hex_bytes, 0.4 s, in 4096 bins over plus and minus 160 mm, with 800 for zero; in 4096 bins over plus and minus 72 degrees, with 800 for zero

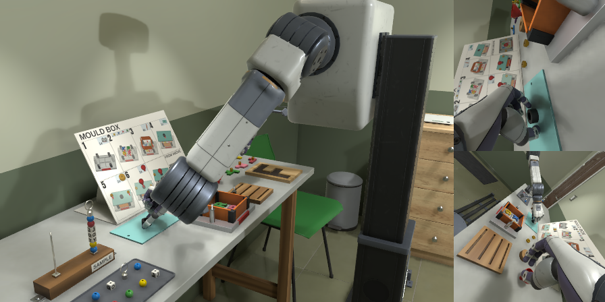R 61 437 1406, -20 98 0, -59 -12 -80, 14, tips 15 32 125, 24 61 125, 6 61 125, -10 40 66, -22 39 59. L -233 555 1080, -62 79 0, 0 0 -100, 25, tips 15 -19 124, 16 -74 125, 6 -43 74, -9 -40 66, -21 -39 60. Base. Camera 574, 0 30 95, 100 -1 0

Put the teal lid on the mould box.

800800800800800800DB7800800800800800800800800800800800800800800800800800800800800800D578017D68008018308068007F48057F480180E7FF8007F2800800800
